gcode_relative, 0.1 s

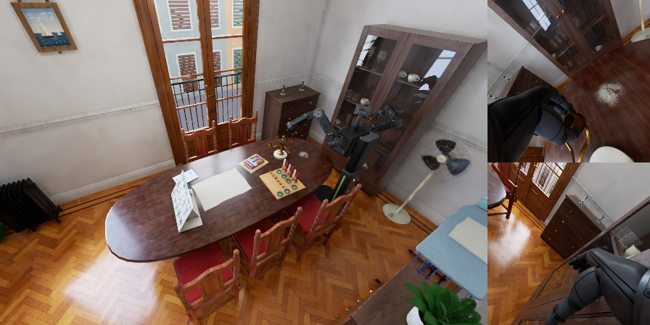R 215 -645 342, 0 0 -100, 100 0 0, 81, tips 13 -10 103, 18 89 104, 3 90 105, -11 90 102, -24 88 86. L 480 321 253, 3 3 -100, -21 98 2, 18, tips 13 -22 104, 20 -53 105, 5 -53 105, -9 -36 47, -18 -35 43. Base. Camera -796 1778 1497, 63 -41 -66, -52 -85 3

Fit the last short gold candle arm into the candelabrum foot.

T1 G91 G1 X0.1 Y0.3 Z0.2
T2 G91 G1 X0.5 Y1.3 Z-0.5 A0.1 B-0.4 C-0.1 S3.1
